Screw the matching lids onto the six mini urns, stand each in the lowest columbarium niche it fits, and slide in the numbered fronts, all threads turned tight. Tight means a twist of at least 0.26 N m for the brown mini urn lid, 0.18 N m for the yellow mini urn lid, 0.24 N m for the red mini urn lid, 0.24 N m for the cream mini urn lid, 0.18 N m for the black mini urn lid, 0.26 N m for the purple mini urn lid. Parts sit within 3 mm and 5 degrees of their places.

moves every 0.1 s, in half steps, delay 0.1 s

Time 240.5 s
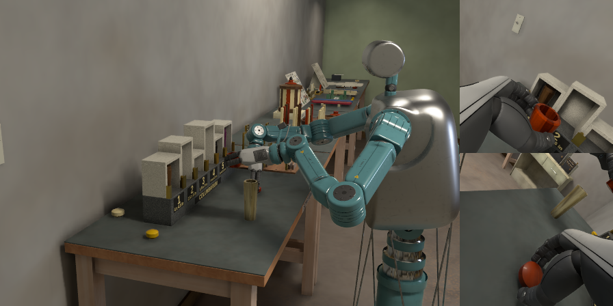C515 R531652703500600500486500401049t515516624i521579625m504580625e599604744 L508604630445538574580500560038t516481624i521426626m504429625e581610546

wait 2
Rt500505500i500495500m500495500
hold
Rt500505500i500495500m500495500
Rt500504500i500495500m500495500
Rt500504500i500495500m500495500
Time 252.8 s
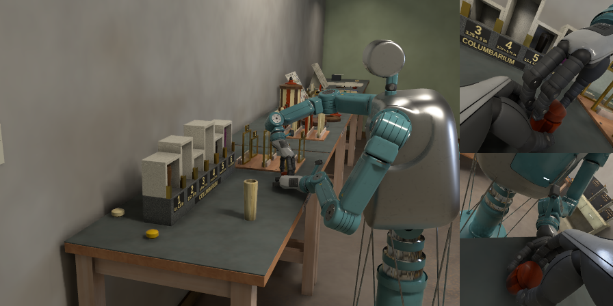C515 R562642720500600499536499407052t515513625i521580626m504580625e612575769 L562651719497537593600502503037t515480625i521427625m504429625e593642603

hold
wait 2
R501500502t500506500i500495500m501496500 Lt501487497i499509498m500504499
R502500503m501495500 Lt502479495i499514497m500507498
R501500504501502502500t500506500i500495500m500495500 Lt502477494i499515496
Rt500505500i500494500m500495500 Lt502476494i500517496m500509498
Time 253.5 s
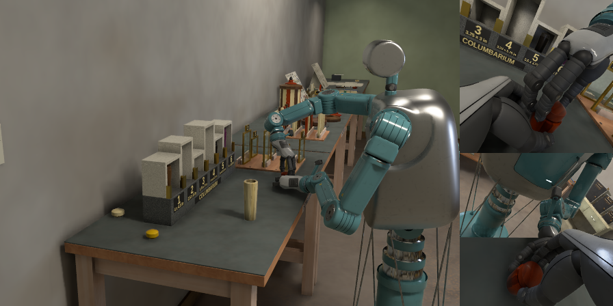C515 R562642720500600500536500407045t515517625i521576626m504577625e612575770 L562651719497537593600502503036t515480624i521427625m504429625e593642603

R500500500500502500500t500504500i500494500m500495500
R500500500500504500500t500499500i501500500m500495500 Lm500509497
R500500500500506500500t501512498i500492498m500497499
R500500500500508500500t502525494i500484496m500494498
R500500500500520500500t502527492i499483495m500493497
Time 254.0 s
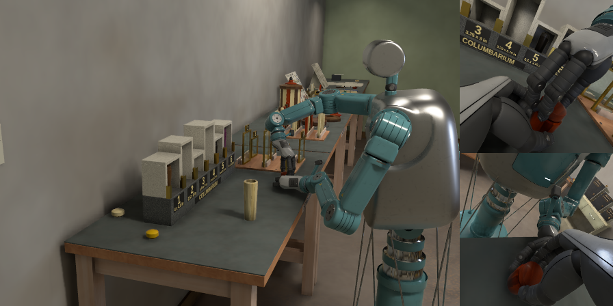C515 R562642721500600500533500406038t515519625i521573626m504572626e613575770 L562651719497537593600502503036t515480624i522428625m504430625e593642604

R500500500500532500500t502524493i499485496
R500500500500546500500t503525493i499482496m500491498e530488523
R500500500500558500500t503526493
R500500500500576500500i499481495m501490497
R498500501500588500500t504528491i498480494e551470527
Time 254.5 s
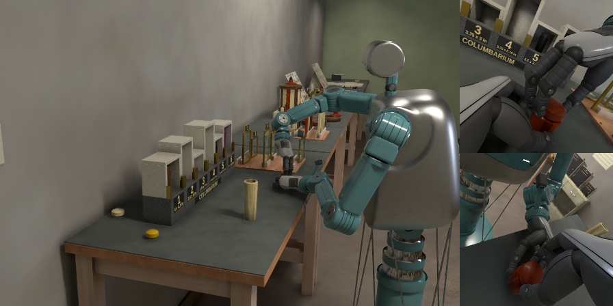C515 R562642721500600501493501400035t514522624i522572626m504572625e622572777 L561651719497537593600502503036t515480624i522428625m504430625e593643603

R498500501498582501500t504530491i498479494m501489497
R498500501498568501500t505534489i498477493m500489497 Lt503474493i499518495
R501502502500560500500t505534488m500488496 Lt503471492i499520494m501510497
R501500502502558499500e507468500 Lt503468490i499522493m501511496
R502500499499556498500e511504504 Lt503466489i499523493m501512496
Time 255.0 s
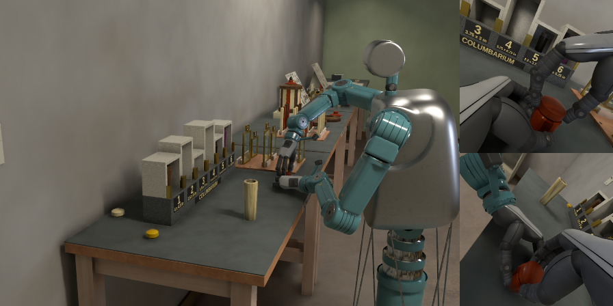C515 R562642721500600500434500425035t515522624i521572625m504572625e628563779 L562651719497537593600502503036t516480624i522428625m504430625e593642604

R500502500499556498500e520540513
R500502503500560500500e520558513 Lt503469491i498521494m500511497
R500502503502576499500 Lt502474493i498517495m500509497
R498500501500592500500 Lt502471491i499520494m500510496
R498500501501600502500 Lt503467489i500522493m500511496
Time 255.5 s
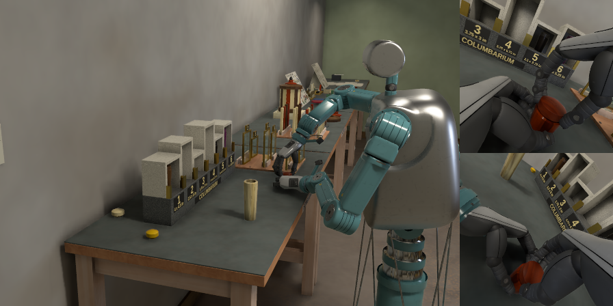C515 R563642720501600500406501466035t515523624i521572626m504572625e631572781 L562651719497537593600502503035t516480625i521428625m504430625e593642604

R498502501501602502500 Lt503466489
R498502501500604500500
R498502501500604500500e416516446 Lm501511496
R501502502502602499500 Lt503468490m501510496
R501502502502602499500e423498436 Lt502471492i498519495m501509497
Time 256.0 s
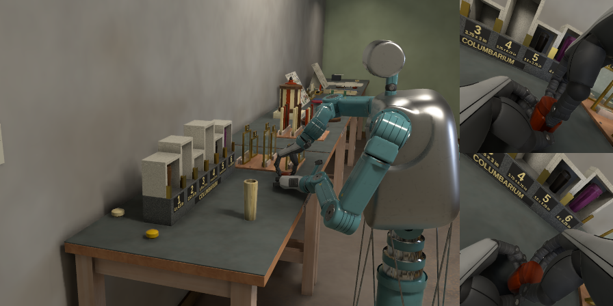C515 R562642720499600499421500562035t515522624i521572626m504572625e611581769 L562651719497537593600502503035t515480625i522428625m504430625e593642604

R501502502500602497500e428470432
R501502502500600497500e435448431 Lt503467490i498521494m500511497
R501502502502586499500e451446442 Lt504466489i499522493m500511496
R501502502502568499500e465454454
R501500502500540500500
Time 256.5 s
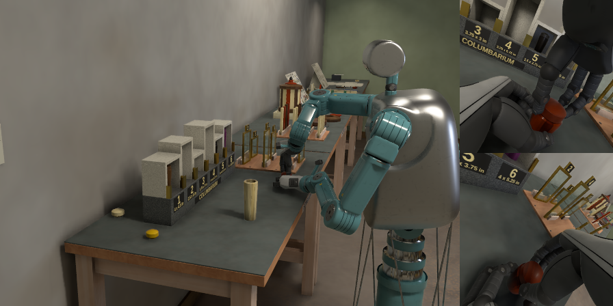C515 R562643721500600500494500600035t515522624i521572626m504572625e597570753 L562651719497537593600502503035t515480625i520429625m504430625e593642604

R501500502500516500500
hold
hold
Rt502527492i499481495m501491497 Lt503472492i500518495m500509497
R501500502500498500500t501511498i500492499m500496499 Lt501489498i500507499m500503499
R503502500500496500500t500499500i500501500m500501500 Lt500501500i500499500m500499500
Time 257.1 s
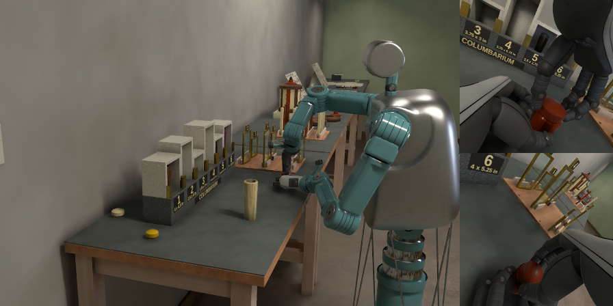C515 R562643721500600500507500600035t516522624i521572626m504572625e596570752 L562651719497537593600502503036t515480625i521429625m504430625e593643604

R503502500500492500500t500499500 Lt500501500
R501502502500482500500t500499500i499502500m500502500e505490506 L503500500t500501500i500498500m500498500
R501500502500470500500t500499500i500502500m500503500 L504500502t500501500i500498500m500497500
R500500500500456500500t499495500i500505500m500505500 L505500504t500504500i500495500m500495500
R499500498500442500500t499492499i500508499m500507500 Lt500505499i500493500m500494500
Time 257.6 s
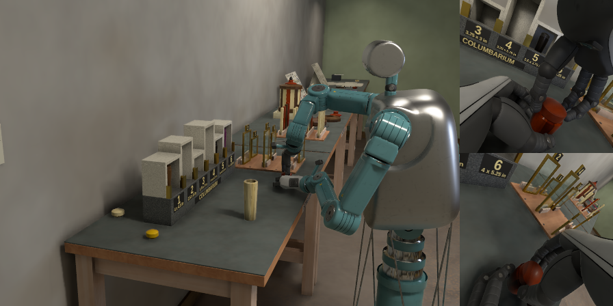C515 R563643721500600500494500600041t516519625i521575626m503574625e597568753 L562651719496537593600502503041t515483625i521426625m504428625e593643604

R498500501500422500500t499495500i500505500m500504500e531474537 Lt500502499i500495500
R500500500500404500500i500501500 Li500499500
R502500499500396500500t500501500m501500500e558472559 Lt500498500
R500500500500394500500
R500500500499394498500
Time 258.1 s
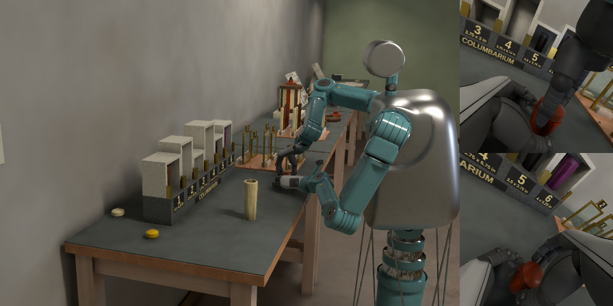C515 R563643721500600500422500562052t515513624i521580626m504580625e610562767 L562651720497537593600502503049t515486624i521421625m504422625e594642604

R502500499499394498500e588508566
R500498500498394501500e585512556
R500500503498398501500
R498500501498416501500
R497498500498436501500
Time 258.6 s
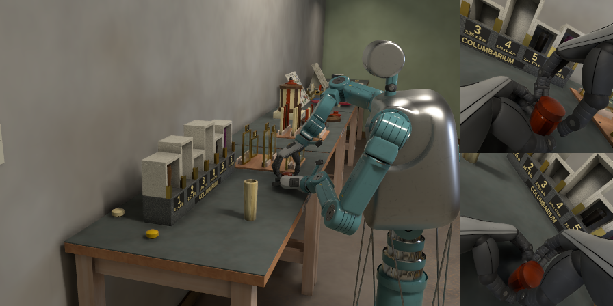C515 R563643721500600501404500473051t515514624i521580626m504580625e627560778 L562651720497537593600502503048t515485624i521421625m504422625e593643604

R499500498499446498500
R500500500499448498500e470434465
R497498502500458500500e474450469
R495498504501468502500e492494493
R497500500501470502500
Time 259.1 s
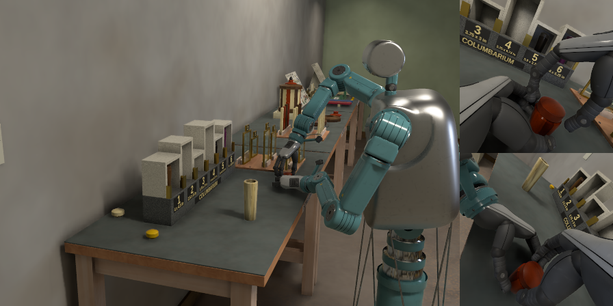C515 R563643721500600500425500434051t515514624i521580626m504580625e623550773 L562651720497537593600502503048t515485624i521421625m504422625e594642604

R502500499500470500500
R502500499500470500500
R502500499500470500500e516560521
R500500500500468500500
R500502503500450500500
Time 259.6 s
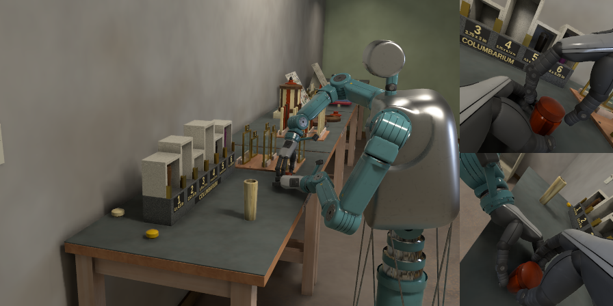C515 R563643720500600501446500416051t515514624i521580626m504580625e626564779 L562651720497537593600502503048t515485624i521421625m504422625e594643604

R500500500500422500500
R502500499500414500500
R500500500498422501500
R500500500500448500500
R500500500500476500500
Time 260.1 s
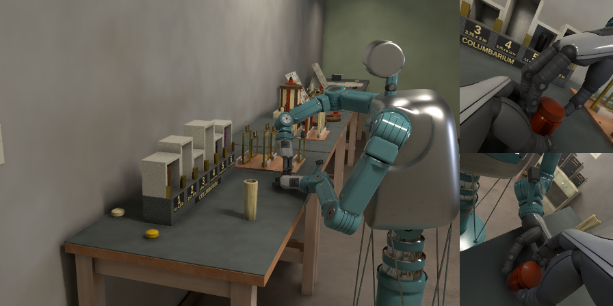C515 R563643721500600499506499400051t515514624i521580626m504580625e618574774 L562651720496537593600502503048t515485624i521421625m504422625e594643604

hold
hold
Ri500499500
R500500500502502499500t500505500i500495500m500495500 L502500499t500495500i500505500m501505500
R503500500i500495500
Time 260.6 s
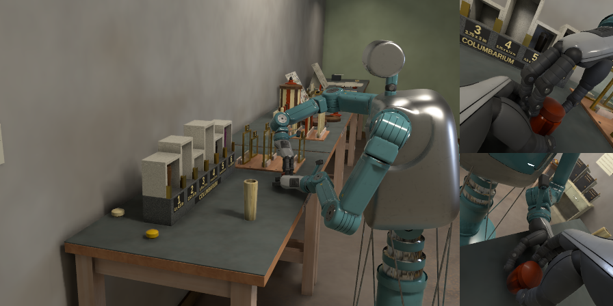C515 R563643721500600500511500401049t515514624i521579626m504579625e617574774 L562651720497537593600502503047t515484624i521422625m504423625e594643604

R503498500500502500500t500505500i500494500m500495500 L502500499i500505500m500505500
Rt500504500i500494500m500495500 Lt500496500i500502500m500505500
R500500500500504500500t500504500i500494500m500495500 Lt500501500i501500500m500505500
Rt500499500i500499500m500495500 Li500501500m500499500
R500500500500504500500t500506499i500495499m500499499 Lt501487498i500509499m500503499
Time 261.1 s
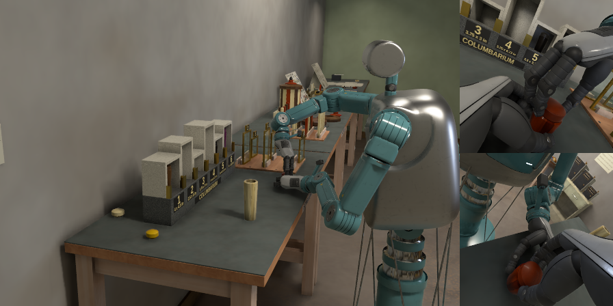C515 R563642721500600500509500400039t515518625i521572626m504572626e618573774 L563651719496537593600502503041t515483624i521425626m504428626e594643604

R498500501500508500500t501520496i499487497m500495498 Lt502474494i499517496m500508497
R500500500500520500500t502532491i499480494m500492497 Lt503465489i499523493m500512496
R500500500500534500500i499480494m500491497e523488513
R500500500500546500500t503531491i499478494m500489497 Lt503467489i500524493m500513496
R500500500500554500500t505531490i499478493 Lt504467489
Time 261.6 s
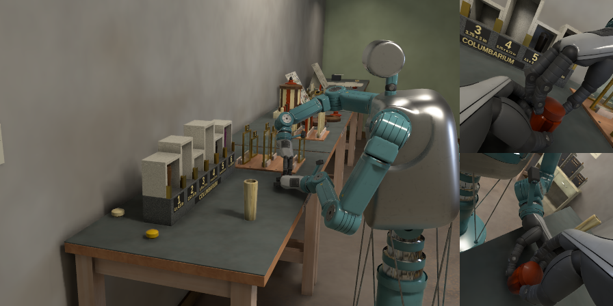C515 R563642721500600500486500401035t514521624i522571625m504571625e622571777 L563651719497537593600502503035t515478624i521427625m504429625e594642604

R500500500500564500500t505532490i498477493e533474517
R498502501501570502500t505533489
R498502501501570502500t505535488i498476492m501488496e513446500
R500500500500564500500e509456498
R500502500499556498500e510486503
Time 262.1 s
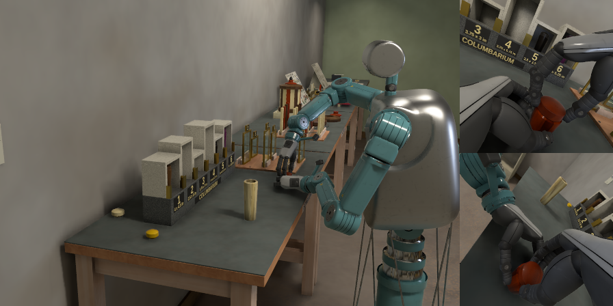C515 R563642721500600501437501422035t514521624i521571625m504571625e627564779 L563651720497537593600502503035t515478624i522427625m504429625e594643604

R500502500499554498500e514524509
R500502500499564498500e522560516
R500502503500580500500e513570510
R498502504501592502500t508535488
R497502502501598502500
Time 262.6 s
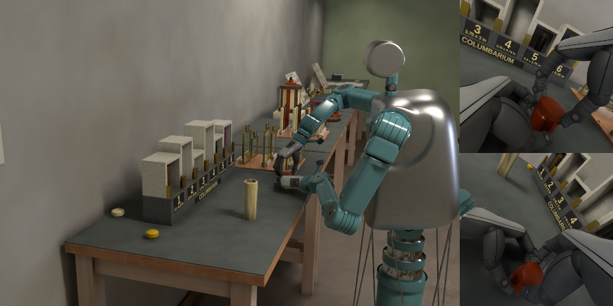C515 R563643721501600500404501471035t513521624i521571625m504571625e631571781 L563651720497537593600502502035t515479624i522427625m504429625e594643604

R498502501500600500500 L499498498
R498502501500600500500e427522460
R498502501500600500500
R501502502502600499500e418516439
R501502502500602497500e421508437
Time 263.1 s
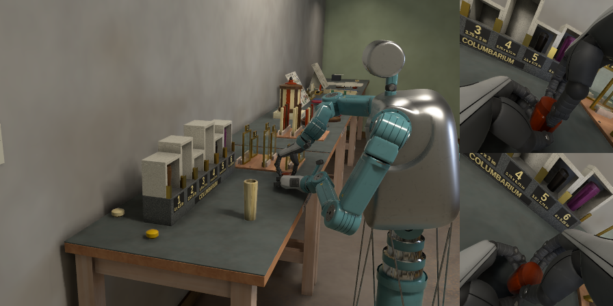C515 R563643721499600500423500563035t513521624i521571625m504571625e613579770 L563651719497537593600502503035t514479624i522427625m504429625e594643604

R500502500500600497500e426484433
R502502499502592499500t510535488e435464434
R503502500502578499500e450452445
R501502502500556500500t514535488e468462462
R500502500499528498500
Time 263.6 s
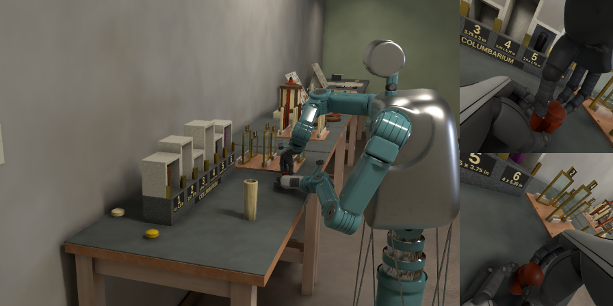C515 R563642721500600501484499599035t510521624i522570625m505572625e599571756 L563651719498537593600502502034t512478624i523428626m503430625e593642603

R502502499499510498500 Lt508467489i497524492m501513495
Rt515535488m499487496
hold
Rt512529492i498481495m500489497 Lt508469490i499522493m501512496
Rt504511498i499493498m501496499 Lt508474493i499519495m501510497
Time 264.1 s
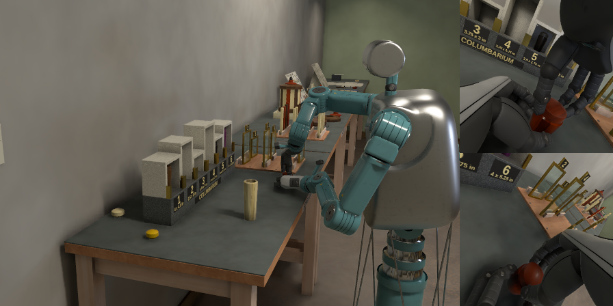C515 R563642721500600501488499599035t512521624i522570625m503571625e598571755 L563651719498537593600502502034t512478624i521428625m503430625e593642603

Rt498500500i500501500m501501500 Lt508477494i499517495m501509497
Rt499499500i500501500m501502500 Lt508479495i498515496m501508497
Rt499499500i500501500m500502500 Lt506481496i498514497m501507498
R500490500t500498500i500501500m500502500e500480500 Li499513497m501505499
R500474500t501495500i500504500m500505500e499460496 Lt503481496i500512497m500504499
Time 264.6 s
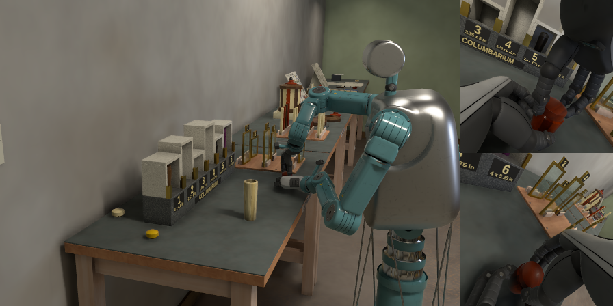C515 R563642721500600500489500599041t511518624i523574626m504575625e598570755 L563651719497537593600502503035t517480624i520428625m504431625e594643604

R498454501498498501500t503490500i499510500m500510500e506454501 Lt502482496
R499442506498494501500t503493500i499508500m500507500e515464513 L500498500t500483496i500511497
R502452516498484501500t503497500m500503500e525476526 L499490498m500503499
R502468526498474501500e534484537 L495478496500496500500
R502480532498468501500t501501500 L476474485500486500500t500484497
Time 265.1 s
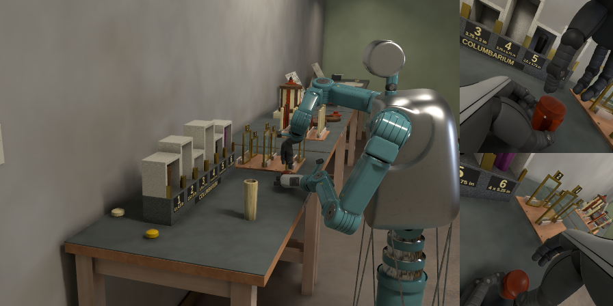C515 R563630724499600499478501598057t514511624i522582626m504582625e603561760 L562649719496537593600502504035t517479624i521427625m504431625e593642604

R503484533497464502500 L458474474500478500500
R503484533498462501500 L442474464500470500500t500484497
R502486532500462500500 L436476459500464500500i500511498m501504499
R502486532501464502500 L430476458502460499500e505500514
R502486532501464502500 L429476456502460499500e499496518
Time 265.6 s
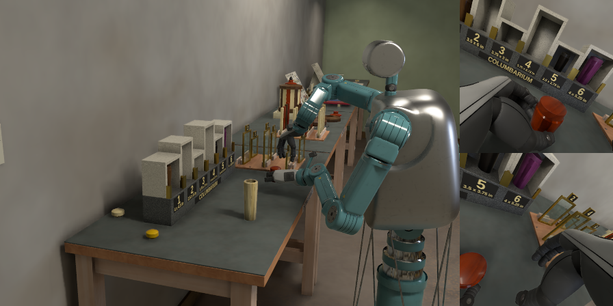C515 R563627732499600498447502585056t515511624i522582626m504582625e616559771 L546642709470537588595501531035t516480624i521428625m504431625e595643605

R502486532501464502500 L427474458500460500500e497496522
R502486532502462499500 L428476459500460500500e498494527
R500486530502462499500 L428474459500460500500e495492529
R500484530502462499500 L430474458502460499500e490490533
R500484530502464499500 L428476459502462499500e483486533
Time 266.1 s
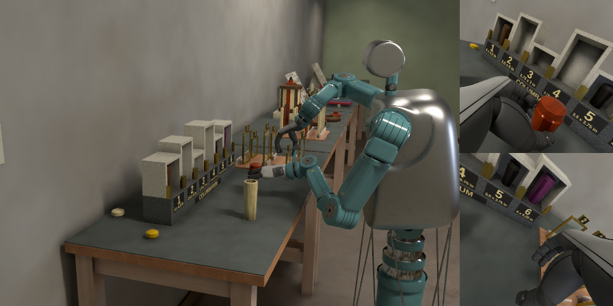C515 R564623740500600499423501564056t515511624i522582626m504582625e628558778 L528636698444537574580501560035t516480624i521428625m505431625e594642610

R500484530502464499500 L428476459500462500500e463476528
R500486530500464500500 L428474459500460500500t500484497e447466526
R501486527500466500500 L427474460500460500500e441458525
R500490520500476500500 L427474460500462500500e440452523
R500492513500484500500 L427474460502462499500e441448525
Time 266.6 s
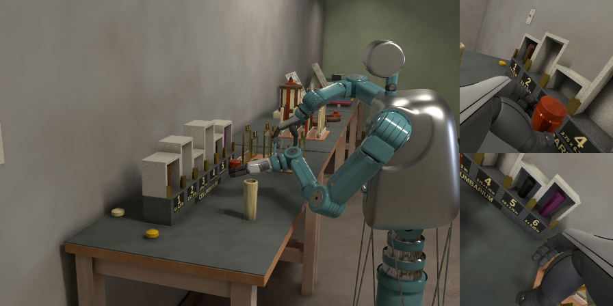C515 R564619748501600499407501536056t515511624i522582626m504582625e644559784 L507629685420536548551500586035t515480624i521428625m505431625e580632619

L425478464502464499500e439440526
R500500503 L424482473499468498500e439432526
L436488486499478498500e451440522
L456496498e469456516
L478500504500498500500e486478508
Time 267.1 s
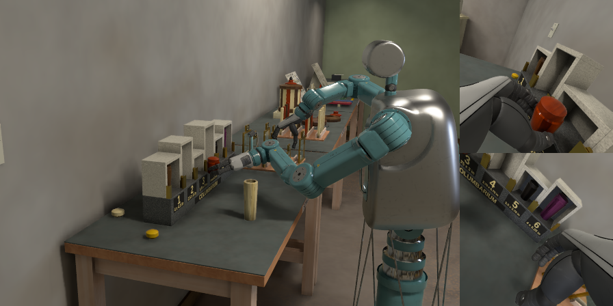C515 R563619749501600499406501533056t515511624i522582626m504582625e645560785 L489625679411537528530499595035t515480624i521428625m505431625e567617624

L494500502e495492504
R500500500
hold
hold
L488504504499502496500e491486504
L474508509497502492500e486472511
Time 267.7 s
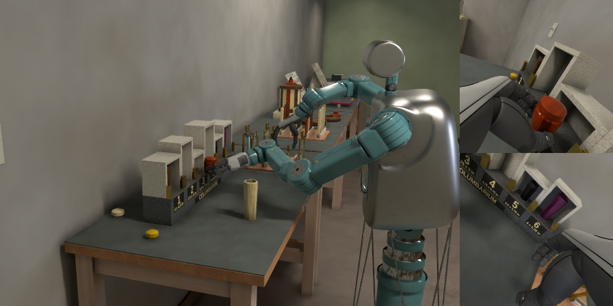C515 R563618749501600499406501533056t515511624i522582626m504582625e645560785 L488625679412537528530499595035t515480624i521428625m505431625e566615625

L465508514497502492500e483462518
L467506513498502494500e486464521
L476506508e491474514
L488508504e496486508
L494506502e498494504
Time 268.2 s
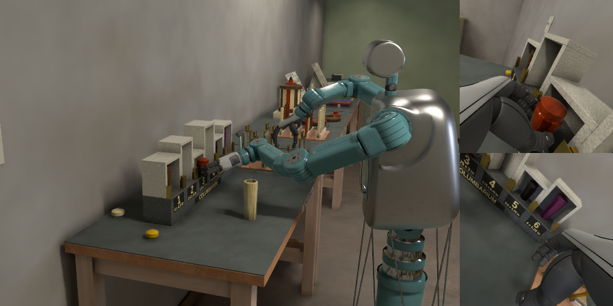C515 R563619749501600499406501533056t515511624i522582626m504582625e645560785 L481627681414542529531500595035t515480624i521428625m505431625e563608629

hold
hold
hold
hold
Lt500492498i500505499m500502499
L500502500500498500500t499500500i500501500m500501500
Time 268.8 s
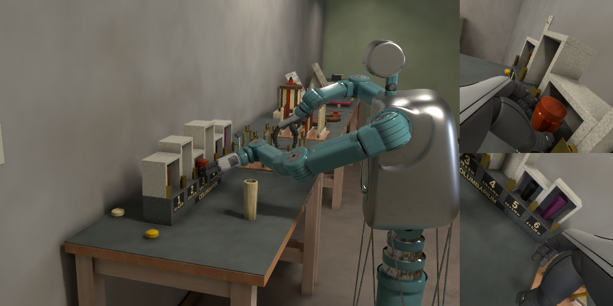C515 R563619749501600499406501533056t515511624i522582626m504582625e645560785 L480628682414542529531499595036t515480624i521428625m505430625e563607629

Lt500501500i500499500m500499500e497492502
Lt500501500i500498500m500498500
Lt500501500i500497500m500497500
L502500499t500502500i500497500m500496500
L508500497t500505500i500495500m500490501
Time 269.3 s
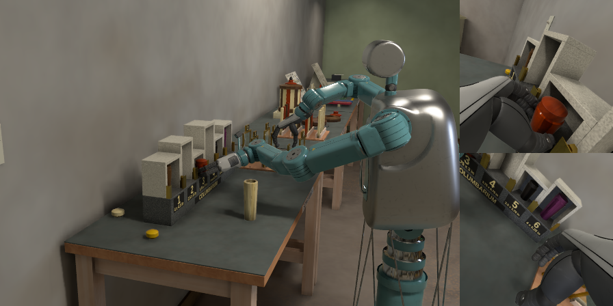C515 R563619749501600499406501533056t515511624i522582626m504582625e645560785 L480628682414542528531500595041t515483624i521425625m505428625e562606629

L514500495500502500500t500503500m499490500
L526500491m499491500
L536502488
L534500489m499500500
L521500491m500503500
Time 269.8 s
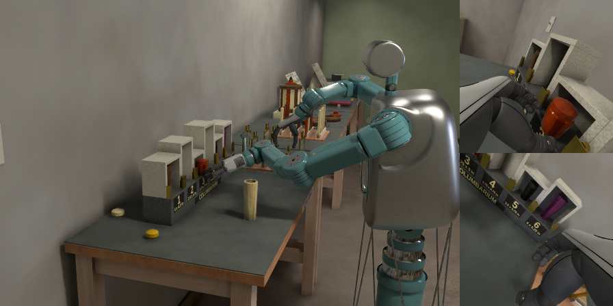C515 R563619749501600499406501533056t515511624i522582626m504582625e645560785 L487628680414542529532499595052t515486624i521421625m504417625e562610625

L510500497
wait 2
L500500500
hold
Lt500494500i500505500m500505500
L496498501501500502500t500489500i500511500m500511500
L493496500t500488500i500512500m500512500
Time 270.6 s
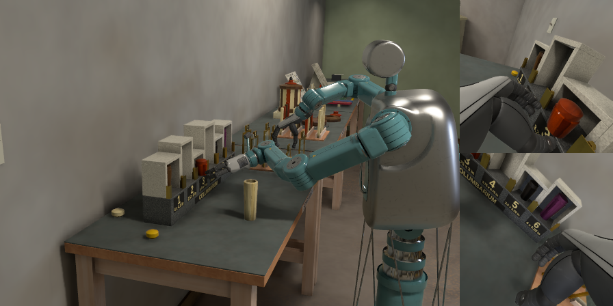C515 R563619749501600499406501533056t515511624i522582626m504582625e645560785 L489628679414542529531500595045t515483625i521424625m504423625e562612623

L491496502501500504500t500489500i500512500m500512500
L491496502502498506500t500498500i500501500m500501500
L491498502t501495499i500503499m500501500
L491498502500500503500t500499500i500503500m500502500
L491500502t500496500m500505500
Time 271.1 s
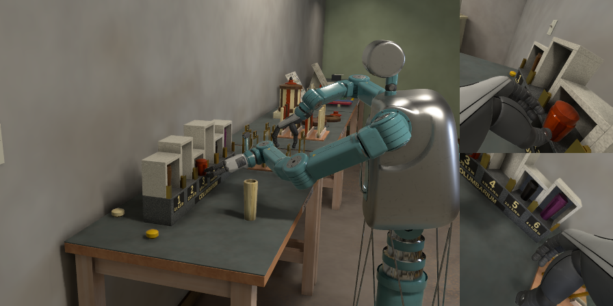C515 R563619749501600499406501533056t515511624i522582626m504582625e645560785 L486627679412538528531499595022t515472624i521435625m504433625e562611624

L488500504t500497500i500503500m500505500
L481500505t500494498i500503499m500502499
L476500505t501488497i499507498m500503499
L474500505t501485495i499509497m500504498e495478514
L476500505t500504502i500498501m500500501e493476513
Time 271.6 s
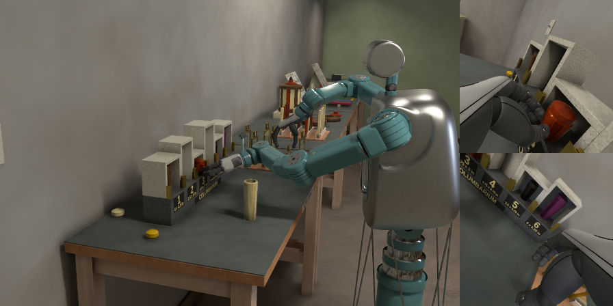C515 R563619749501600499406501533056t515511624i522582626m504582625e645560785 L482627680412538528531500595010t515465623i521440624m504439624e562609626

L482500503t500505502i500497501m500499501e494482509
L491500502t499509503i500494502e498490504
hold
hold
hold
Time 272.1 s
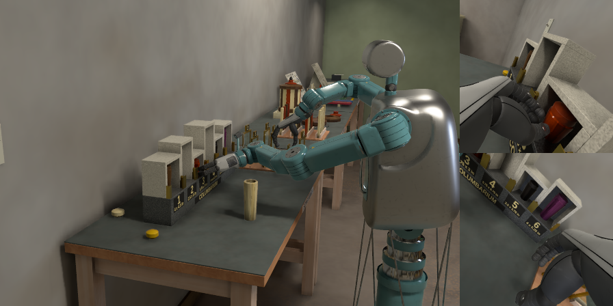C515 R563618749501600499406501533056t515511624i522582626m504582625e645560785 L478627681412538529531500595013t515467624i521439625m504439625e561605629

hold
hold
L496500501
L490500503
L487500503e497484510
L488500504e496482508
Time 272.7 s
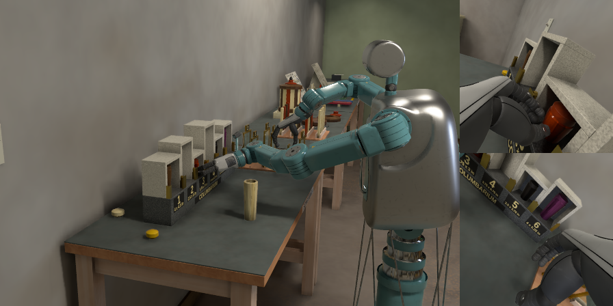C515 R563619749501600499406501533056t515511624i522582626m504582625e645560785 L477627681412538529531500595013t515467624i521438625m504439625e561604630

L491500502
hold
Lm500498501
L499500498
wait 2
R503500498 L508498494
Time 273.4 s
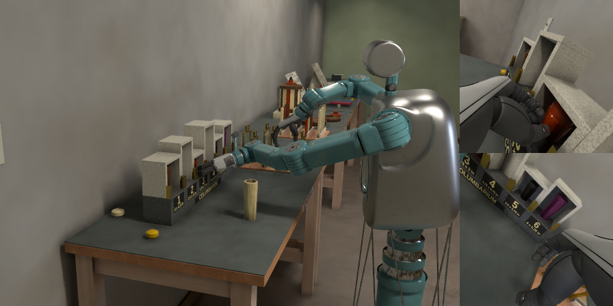C515 R563619749501600499406501533056t515511624i522582626m504582625e645560785 L476627682412538528531500595013t515467624i521438625m504439625e561602631

R506500498 L521496491m500498501
R512500496 L545494486m500498500
R520500493 L563488480m500500499e497538450
R527500489 L572476475e505546451
R530500490 L569462475m500501500e511542461
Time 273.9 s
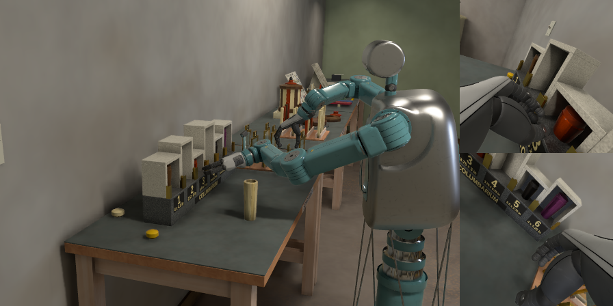C515 R568619747501600499406501533056t515511624i522582626m504582625e648561785 L488624677412538529531500595014t515467624i521438625m504438625e560610620

R527500492 L560448479e515534476
R522500493 L548444484e514526489
R515500493 L533456487e510518497
R509500496 L520474493e508512501
R504500499 L509488498
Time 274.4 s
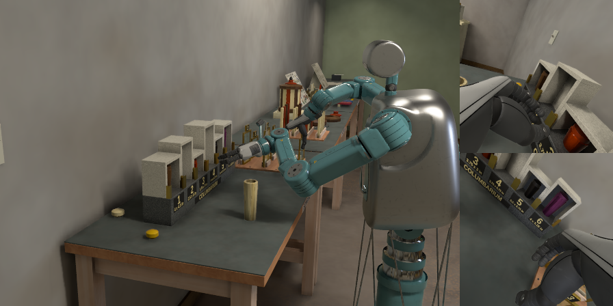C515 R573619745501600499406501533056t515511624i522582626m504582625e651561786 L499613673412538529531500595014t515467624i521438625m504439625e563616617

L503496500
hold
L500500500
hold
B501502503
B506508511
B512516523
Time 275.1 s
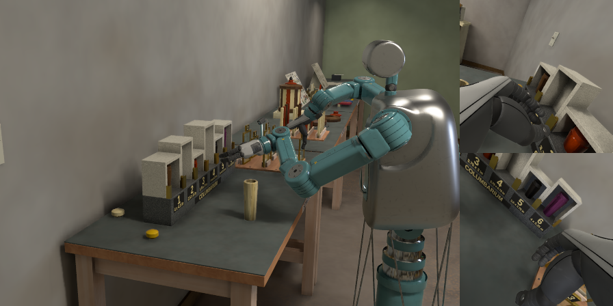C515 R571618744500600499405501532056t515511624i522582626m504582625e648562785 L499612671411538527530500596014t515467624i521438625m504439625e562616615

B519525535
B524533546
B528540556
B531546564
B534550569
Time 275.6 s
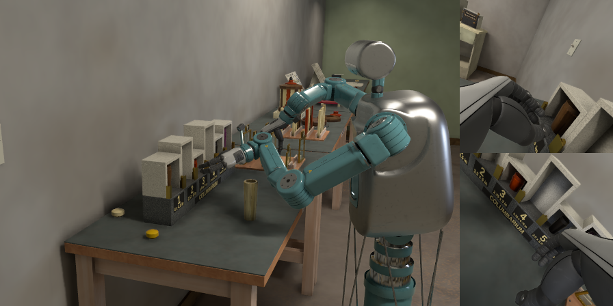C515 R540619715501600499401501516056t515511624i522582626m504582625e616562771 L481612632408538513514500599014t515467624i521438625m504439625e554616591

B536553573
B537554575
B536554575
B535553573
B533550569
